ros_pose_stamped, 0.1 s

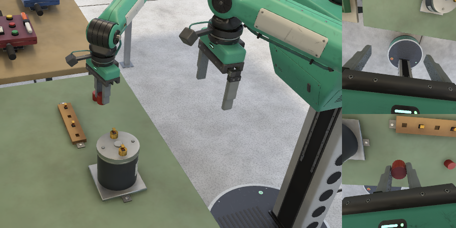R 702 -161 155, 1 -1 -100, 26 -96 1, 29. L 560 204 400, 0 0 -100, 0 -100 0, 110. Camera 1003 870 914, -37 -71 -60, -91 39 10
right_pose: {position: {x: 0.7018, y: -0.1610, z: 0.1551}, orientation: {x: 0.991, y: 0.133, z: 0.002, w: 0.005}}
right_gripper: {position: 0.0288}
left_pose: {position: {x: 0.5602, y: 0.2042, z: 0.3999}, orientation: {x: 1.000, y: 0.000, z: -0.001, w: 0.000}}
left_gripper: {position: 0.1100}

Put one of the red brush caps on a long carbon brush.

right_pose: {position: {x: 0.7051, y: -0.1082, z: 0.1721}, orientation: {x: 0.980, y: 0.198, z: 0.002, w: 0.005}}
right_gripper: {position: 0.0192}
left_pose: {position: {x: 0.5602, y: 0.2042, z: 0.4000}, orientation: {x: 1.000, y: 0.000, z: -0.001, w: 0.001}}
